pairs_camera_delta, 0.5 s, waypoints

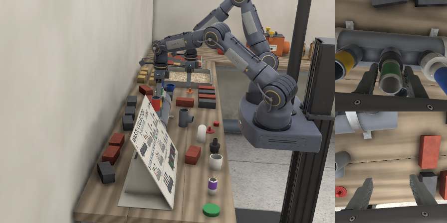R 110 -156 2153, -5 92 38, 7 -38 92, 62. L -41 -91 1973, -5 92 38, 7 -38 92, 44. Base. Camera 859, 5 -92 -38

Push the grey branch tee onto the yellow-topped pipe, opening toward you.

R: position x=-3 y=+11 z=-14 rotation rx=+0.2 ry=+0.8 rz=+0.6 | L: position x=+18 y=-63 z=-50 grip=+3 | base forward=+0 left=+0 turn_left=+0.0
